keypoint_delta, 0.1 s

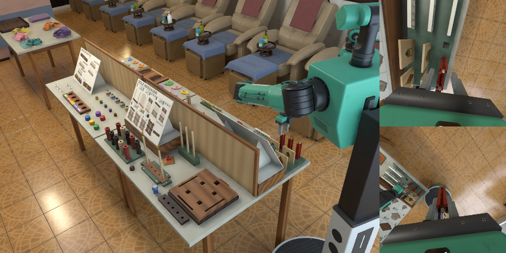R 797 846 1666, 0 100 1, 100 0 6, 22. L 479 1197 1627, 0 100 -1, 80 1 60, 44. Base. Camera 2166, -4 57 82, 100 7 0

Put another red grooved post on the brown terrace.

R500500500508500501491500500 L500526501502500501502501501 B500500500
